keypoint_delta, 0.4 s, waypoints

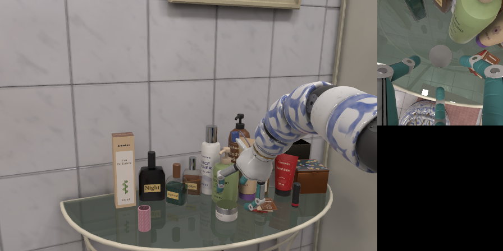R 132 383 821, -29 85 44, 96 24 16, 76, tips 0 -46 147, 40 23 147, -39 23 146. Camera 1238, 0 25 97, 100 -1 0

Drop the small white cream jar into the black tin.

R465555555530535461526516451t500501500i500500500m500501500
